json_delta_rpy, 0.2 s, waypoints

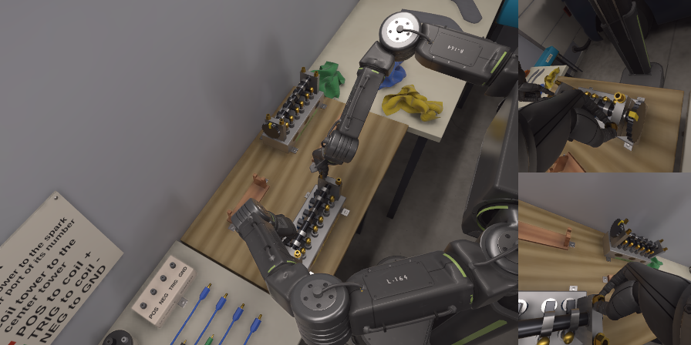R 474 -30 156, -16 14 -98, 75 -63 -21, 2, tips 12 28 104, 13 49 105, 6 38 53, -8 35 47, -18 35 43. L 490 225 156, 13 16 -98, 59 78 20, 2, tips 14 -28 105, 13 -48 105, 6 -38 53, -9 -36 47, -19 -35 43. Base. Camera 275 560 1108, 33 -45 -83, -88 -46 -10

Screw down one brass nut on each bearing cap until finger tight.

{"right": {"position": {"x": -1.0, "y": -0.6, "z": -0.6}, "rotation": {"roll": -0.3, "pitch": 0.1, "yaw": -27.0}, "grip": 0.00, "thumb": {"thumb_x": 4.1, "thumb_y": 26.6, "thumb_z": -12.0}, "index": {"index_x": 4.9, "index_y": -23.6, "index_z": -12.0}, "middle": {"middle_x": 0.0, "middle_y": 0.0, "middle_z": -0.1}, "ring": {"ring_x": -0.1, "ring_y": -0.8, "ring_z": 0.6}, "little": {"little_x": 0.4, "little_y": -0.5, "little_z": 0.4}}, "left": {"position": {"x": -0.8, "y": 1.0, "z": -0.8}, "rotation": {"roll": 0.4, "pitch": -0.1, "yaw": -26.5}, "grip": 0.00, "thumb": {"thumb_x": 1.6, "thumb_y": -27.3, "thumb_z": -12.1}, "index": {"index_x": 5.0, "index_y": 23.2, "index_z": -12.0}, "middle": {"middle_x": 0.0, "middle_y": -0.1, "middle_z": -0.2}, "ring": {"ring_x": -0.1, "ring_y": -0.3, "ring_z": -0.4}, "little": {"little_x": 0.4, "little_y": -0.1, "little_z": 0.8}}, "base": {"forward": 0.1, "left": 0.0, "turn_left": 0.0}}
